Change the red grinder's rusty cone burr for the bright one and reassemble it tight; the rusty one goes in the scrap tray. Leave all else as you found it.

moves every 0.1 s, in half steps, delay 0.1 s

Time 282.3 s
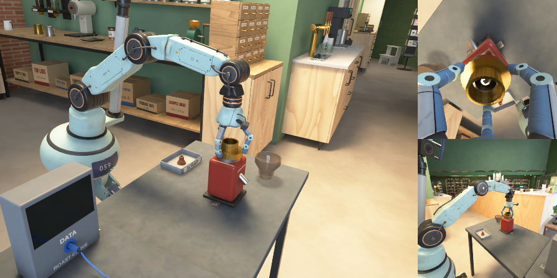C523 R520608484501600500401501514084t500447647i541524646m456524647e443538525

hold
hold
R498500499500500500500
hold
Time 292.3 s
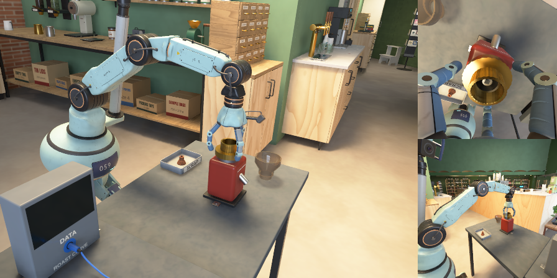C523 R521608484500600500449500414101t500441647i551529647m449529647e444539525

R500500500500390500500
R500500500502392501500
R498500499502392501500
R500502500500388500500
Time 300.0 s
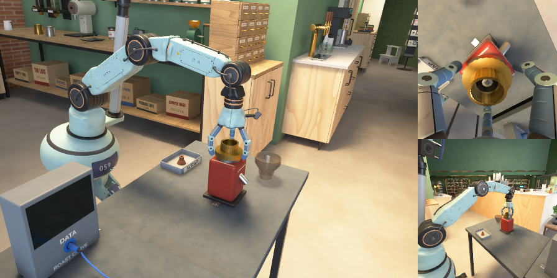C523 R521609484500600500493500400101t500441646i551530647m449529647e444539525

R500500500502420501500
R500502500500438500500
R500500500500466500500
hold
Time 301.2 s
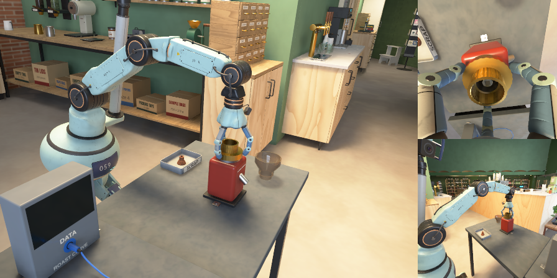C523 R521609484500600500533500405088t500448647i545526647m455526647e444539525

R499500502500574500500t500523496i467482491m532481491
R499500502498580499500t500523496i468483491m531481491
R500500503498580499500m530481491
R500500503500582500500
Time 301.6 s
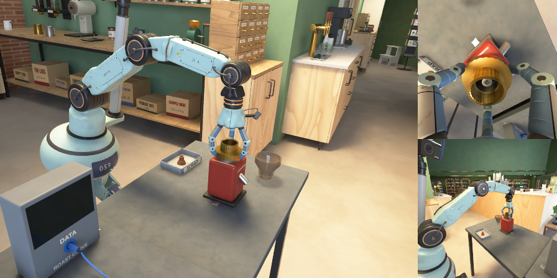C523 R520609484500600500478500402084t500449646i543525646m457526646e444539525

R502500501500580500500m530480491
R502500501500572500500
R502500501500558500500
R502500501500544500500
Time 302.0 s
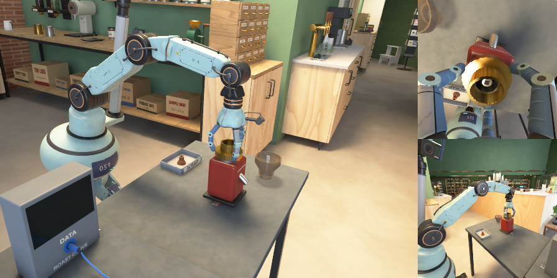C523 R520609484501600500429500429084t500449646i543525646m457525646e444539525

R502500501499532502500
R502500501502528501500
R502500501502528501500
R502500501500528500500
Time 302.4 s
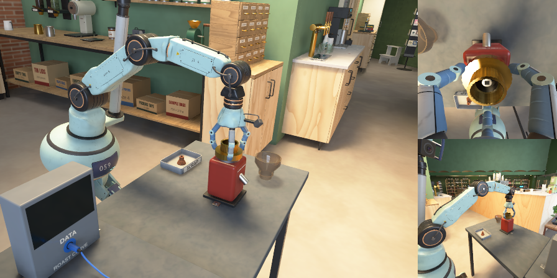C523 R520609484500600500414500450084t500449646i543525646m457525646e444539525

R502500501500528500500i470482491m530480491
R502500501500526500500
R502500501500526500500
R502500501500528500500
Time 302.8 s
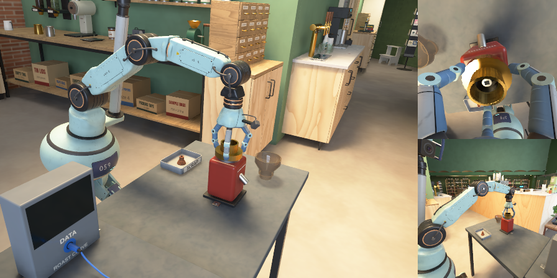C523 R520609484500600500405500468084t500449646i543525646m457525646e444539525

R502500501500528500500
R502500501500528500500
R502500501502526501500m529478491
R500500500500498500500
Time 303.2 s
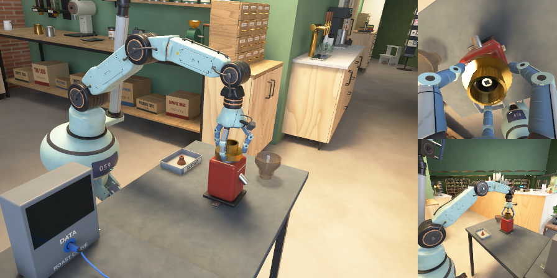C523 R520609484500600500401500488084t500449646i545523646m458527646e444539525

Ri467485491m527477491
hold
Ri470483492
hold
Rt500521497i473484493m526481493
Rt500509499i487493498m512491498
Rt500499500i500501500m499500500
Rt500498500i502501500m498501500
Rt500496500i504502500m496502500
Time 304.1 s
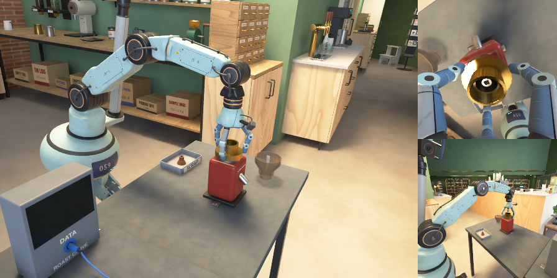C523 R520609484500600500401500485087t500447646i544526646m455525646e444538525

Rt500493500i507504500m494504500
Rt500494500i507504500m494504500
Rt500497500i504502500m497502500
Rm499501500
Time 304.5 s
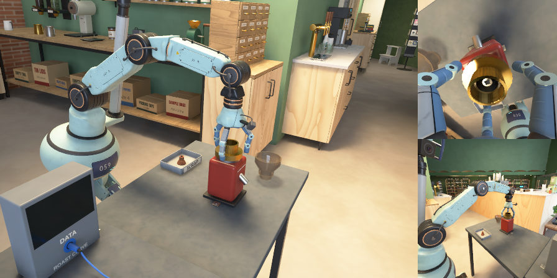C523 R520609484500600500401500485101t500441646i551529646m449529647e444538525

Rt500501500i499500500
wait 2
R500478500t500498500i502501500m498501500
R500454500t500488500i511506500m489506500
R500440500
R502440504501498498500t500491500
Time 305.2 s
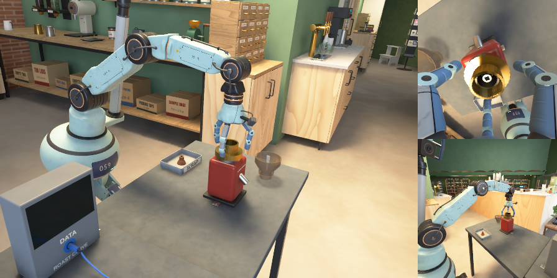C523 R520604484500600500401500485107t500438647i554531647m447531647e443538526

R513446516501486491500
R525458530501474481500
R531482539500466476500
R535502544498462472500
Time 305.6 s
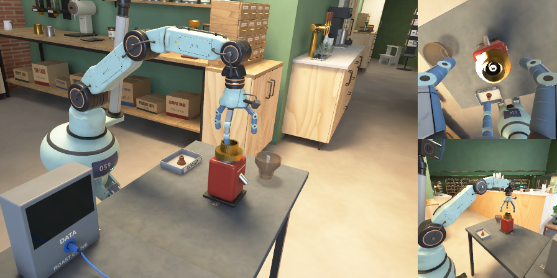C523 R523593488507600500403507476125t500429647i561536646m439535647e442535527

R536516547496460471500
R536522547495460469500
R537528545493460468500
R537532545490462469500
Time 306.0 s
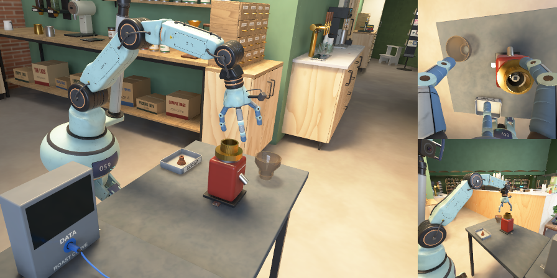C523 R532595498528596503418526448126t500429647i561536646m439535647e436527533

R537536548489462468500
R536540547487464469500
R535544544486466471500
R535546541485468470500
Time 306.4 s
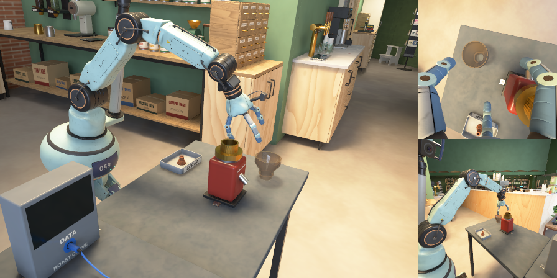C523 R541603508548587506444536425126t500429647i562536646m439535647e433523536

R529544535485474472500
R524544532486478478500
R518540523489484485500
R511536515492488490500
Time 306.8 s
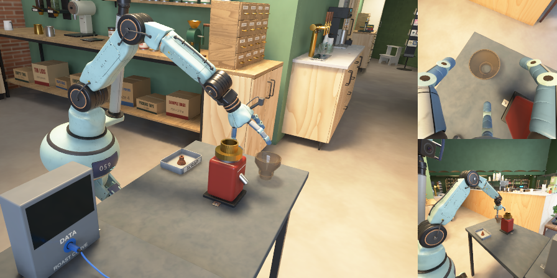C523 R548612516563577507467535412126t500429647i562536646m439535647e435524537

R505520506497494493500
R500508503500498497500
hold
R502498501
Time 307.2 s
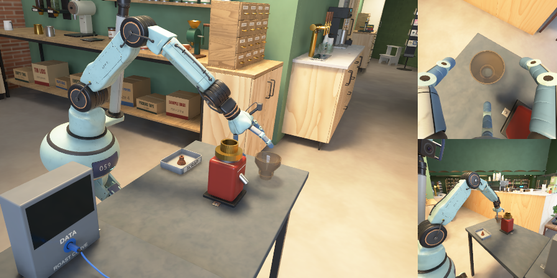C523 R549617518566574508474534410126t500429647i562536646m439535647e437526537

hold
R500500500
R500504500
R510520500
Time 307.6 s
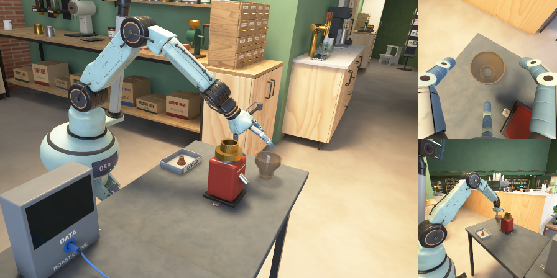C523 R549617518566574508474534410126t500429647i562536646m439535647e437526537

R520540502
R529554503
R534556504
R537552504
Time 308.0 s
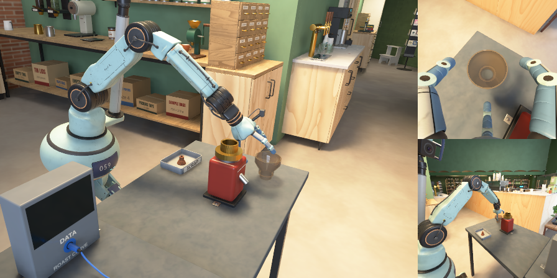C523 R553624518566574508474534410126t500429647i562536646m439535647e442531536

R537546504
R529536503
R522526503
R512512504
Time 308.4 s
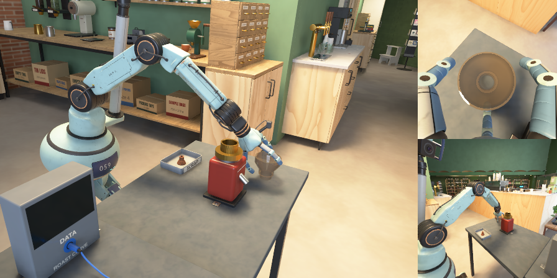C523 R561635519566574508474534410126t500429647i562536646m439535647e450542535

hold
hold
hold
Rt500514500i489494500m510494500
hold
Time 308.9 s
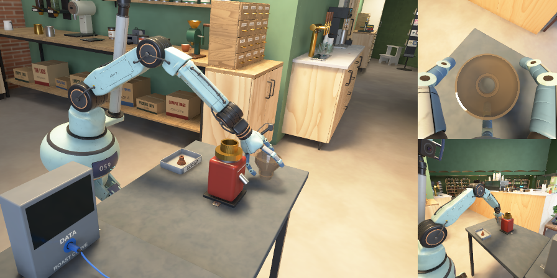C523 R562636519566574508474534410125t500429647i561535646m439535647e451542535

Rt500512500i489494500m510494500
Ri489494500m510494500
Ri490494500m510494500
Ri500499500m503498500
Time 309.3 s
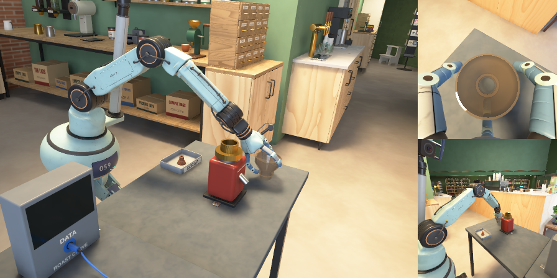C523 R562636519566574508474534410098t500443647i549529646m450529647e451542535

Rt500502501i489494500m511495500
Rt500514500i477487497m522488497
Rt500523498i466481492m532482493
Rm529484494
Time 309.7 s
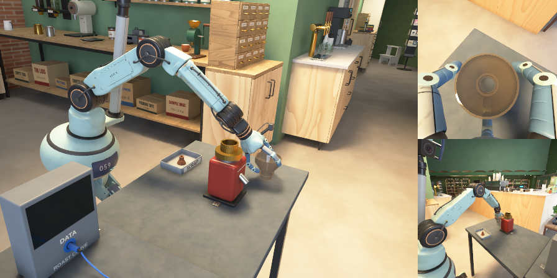C523 R562636519566574508474534410094t500442647i547527647m454526647e451542535

hold
Ri469481493m528484494
Ri469480493
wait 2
R501478498
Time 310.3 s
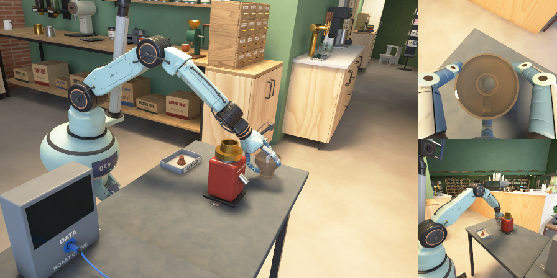C523 R562636519566574508474533410092t500443647i546527646m455525647e451542535

R498450496
R490422490500502500500i470479493
R478410482500504500500
R468406473500506503500
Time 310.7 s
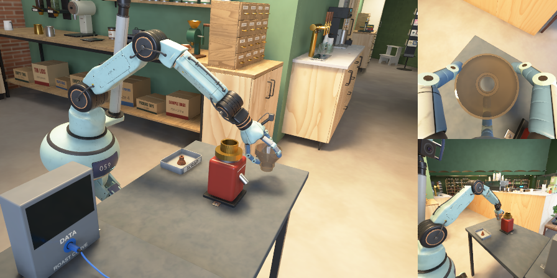C523 R560624518566574508473534410092t500443647i546527646m455525647e447537536

R461404465500508503500
R454410461500510503500
R451412458500510503500i471478493m528483494
R447416453500510503500
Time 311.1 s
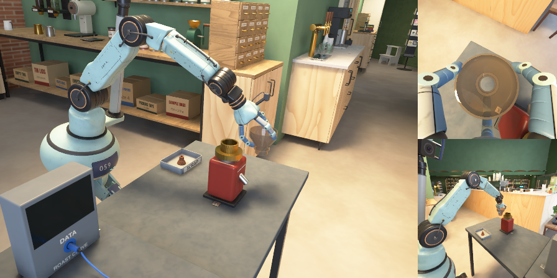C523 R551604510566575504467533412092t500443647i546526646m455525647e436525537

R442418450500510503500
R439424448500510503500
R437428446500512503500
R436434445499514502500m526483494
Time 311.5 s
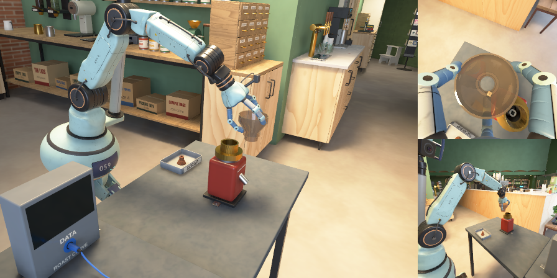C523 R537585497564576498458533415092t500443647i547525646m455525647e422515538

R436444445500512500500
R437462446502512501500
R447484453500510503500
R466510469499506502500
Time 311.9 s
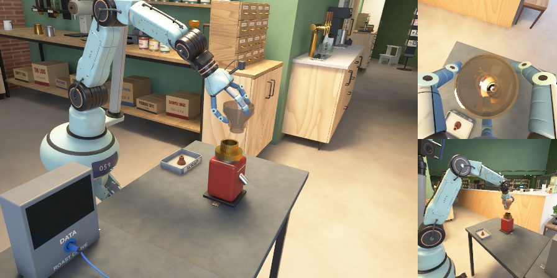C523 R525576487564577494452534419092t500442647i547525646m455524647e415511539

R481530485499504502500
R495534494
R498530499i471478493m525482494
R498518499
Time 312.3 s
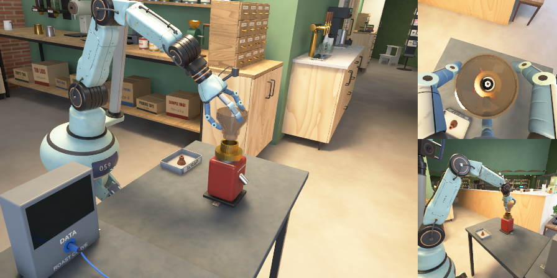C523 R521582484563577492449533420092t500442647i547525646m455524647e413510538

hold
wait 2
R500500497
hold
R500500497
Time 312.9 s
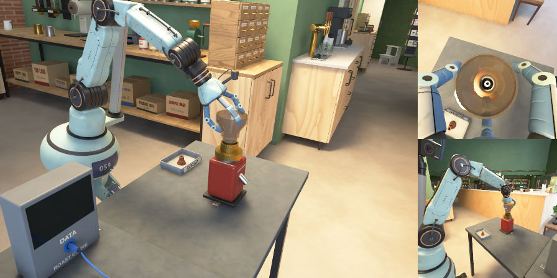C523 R521583484563577491449533420092t500442646i547525647m455524647e414511538

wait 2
Ri472478492m524483494
hold
R497500500
hold
R498504499
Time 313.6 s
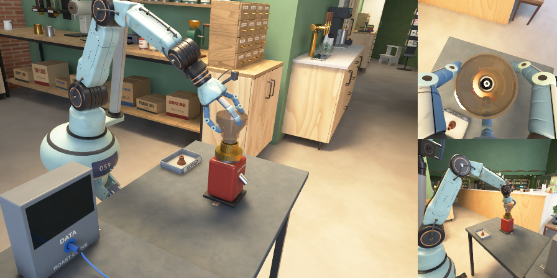C523 R521584483563577492449533420092t500442646i547525646m455523647e414511538

R500508500
R500512500
R500512500t501523499i473477493m523484495
R500512500
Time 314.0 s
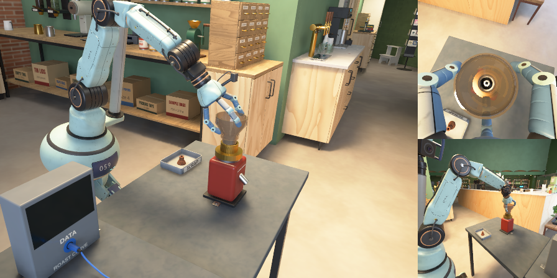C523 R520585483563577492449533420092t500442646i547525646m455523647e414511537

R500500500t501522499i472478492
hold
Rt501524498m521484495
R500498500
